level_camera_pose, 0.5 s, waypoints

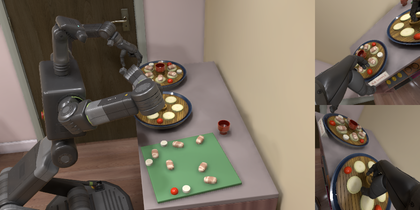R -76 982 1416, 0 100 0, 71 0 70, 24, tips 14 20 124, 15 75 126, 6 43 74, -10 41 66, -21 39 60. L -189 945 1715, 0 100 0, -100 0 -5, 62, tips 15 -8 124, 24 -85 126, 6 -86 126, -10 -40 66, -22 -39 60. Base. Camera 1063, -3 58 81, 100 5 0
R481746604500600500571500570024t500500500i500500500m500500500r500500500l500500500 L453736679500600500400500495062t500500500i500500500m500500500r500500500l500500500 B500500500

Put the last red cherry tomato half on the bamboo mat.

R500745559500600500597500525024t500501500i500499500 Lt500501500
